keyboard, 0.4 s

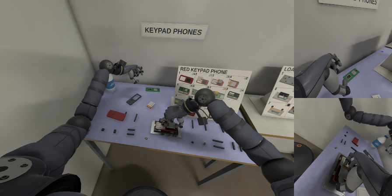R 118 510 300, -1 100 -9, -99 0 16, 23, tips 16 20 107, 17 72 108, 6 44 64, -10 41 58, -22 41 53. L -39 430 597, 60 80 -7, -40 22 -89, 28, tips 16 -17 107, 16 -77 108, 6 -44 74, -10 -40 66, -22 -39 60. Base. Head 17 45. Camera 552, 0 71 70, 100 0 0

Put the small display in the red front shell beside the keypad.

R> a1 f9 s1 q1 x15 L> x1
